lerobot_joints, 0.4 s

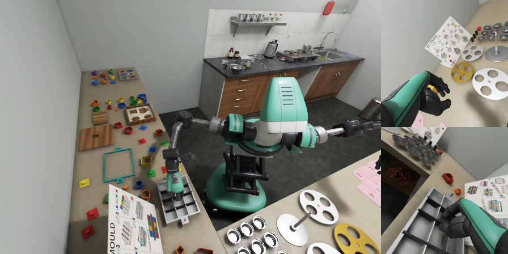R joints 111 104 -84 106 106 -59 -25, 491 -476 39, 5 0 -100, 92 39 5, 0, tips 14 41 124, 23 53 125, 6 54 125, -10 43 56, -22 42 51. L joints 85 109 -16 113 111 -95 18, 376 414 280, -1 -1 -100, -100 0 1, 11, tips 15 -34 124, 24 -60 126, 6 -60 126, -10 -40 66, -21 -39 60. Torso joints 97. Base. Camera 929 -425 854, -77 -3 -64, -10 99 7
{"right_j1.pos": 110.7, "right_j2.pos": 103.9, "right_j3.pos": -84.5, "right_j4.pos": 105.7, "right_j5.pos": 106.1, "right_j6.pos": -59.1, "right_j7.pos": -25.2, "right_grip.pos": 0, "right_thumb_x.pos": 14.0, "right_thumb_y.pos": 41.0, "right_thumb_z.pos": 124.4, "right_index_x.pos": 23.3, "right_index_y.pos": 53.3, "right_index_z.pos": 125.3, "right_middle_x.pos": 6.2, "right_middle_y.pos": 54.3, "right_middle_z.pos": 125.3, "right_ring_x.pos": -9.9, "right_ring_y.pos": 42.8, "right_ring_z.pos": 55.9, "right_little_x.pos": -21.9, "right_little_y.pos": 42.0, "right_little_z.pos": 50.9, "left_j1.pos": 84.6, "left_j2.pos": 108.6, "left_j3.pos": -16.1, "left_j4.pos": 113.3, "left_j5.pos": 110.7, "left_j6.pos": -95.3, "left_j7.pos": 17.7, "left_grip.pos": 12, "left_thumb_x.pos": 15.0, "left_thumb_y.pos": -34.1, "left_thumb_z.pos": 124.2, "left_index_x.pos": 24.2, "left_index_y.pos": -60.3, "left_index_z.pos": 125.8, "left_middle_x.pos": 6.4, "left_middle_y.pos": -60.2, "left_middle_z.pos": 125.7, "left_ring_x.pos": -10.0, "left_ring_y.pos": -40.0, "left_ring_z.pos": 66.1, "left_little_x.pos": -21.1, "left_little_y.pos": -38.9, "left_little_z.pos": 59.8, "t1.pos": 96.6, "forward.pos": 0.0, "left.pos": 0.0, "turn_left.pos": 0.0}

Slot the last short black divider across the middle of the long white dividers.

{"right_j1.pos": 110.2, "right_j2.pos": 104.1, "right_j3.pos": -85.1, "right_j4.pos": 105.8, "right_j5.pos": 106.1, "right_j6.pos": -58.0, "right_j7.pos": -25.5, "right_grip.pos": 0, "right_thumb_x.pos": 14.1, "right_thumb_y.pos": 39.3, "right_thumb_z.pos": 124.6, "right_index_x.pos": 23.9, "right_index_y.pos": 54.9, "right_index_z.pos": 125.4, "right_middle_x.pos": 6.4, "right_middle_y.pos": 56.0, "right_middle_z.pos": 125.3, "right_ring_x.pos": -10.0, "right_ring_y.pos": 43.0, "right_ring_z.pos": 55.9, "right_little_x.pos": -21.5, "right_little_y.pos": 42.0, "right_little_z.pos": 50.8, "left_j1.pos": 84.5, "left_j2.pos": 108.5, "left_j3.pos": -16.0, "left_j4.pos": 113.3, "left_j5.pos": 110.7, "left_j6.pos": -95.3, "left_j7.pos": 17.8, "left_grip.pos": 12, "left_thumb_x.pos": 15.0, "left_thumb_y.pos": -34.2, "left_thumb_z.pos": 124.2, "left_index_x.pos": 24.2, "left_index_y.pos": -61.0, "left_index_z.pos": 125.8, "left_middle_x.pos": 6.4, "left_middle_y.pos": -60.5, "left_middle_z.pos": 125.7, "left_ring_x.pos": -10.1, "left_ring_y.pos": -40.0, "left_ring_z.pos": 66.2, "left_little_x.pos": -20.8, "left_little_y.pos": -38.9, "left_little_z.pos": 59.9, "t1.pos": 96.6, "forward.pos": -0.1, "left.pos": -0.2, "turn_left.pos": 0.0}
